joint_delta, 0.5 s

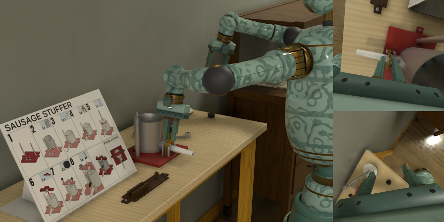R joints 93 11 -71 63 -143 109 38, 630 -51 196, 23 13 -96, -39 -90 -21, 71. L joints 84 89 -89 114 -138 105 98, 353 504 77, -6 21 -98, 97 25 -1, 19. Torso joints 329. Base. Camera -858 1684 727, 69 -66 -31, -69 -72 0

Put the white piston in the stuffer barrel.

R500500500499500500499500 L529494543541491574443500 B500500500
